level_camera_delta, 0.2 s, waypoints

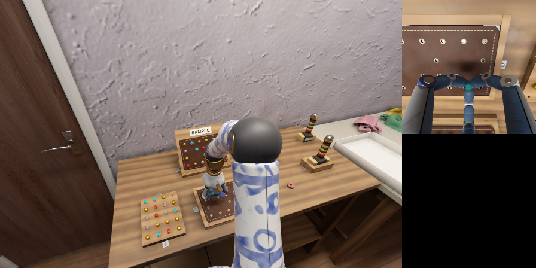R 51 674 497, 0 100 0, -98 0 22, 11, tips 0 -14 131, 11 6 132, -12 7 131. Base. Camera 729, 0 57 82, 100 0 0

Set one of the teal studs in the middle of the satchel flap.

R546502494500500499489t500508495i488494491m511494491 B500500500
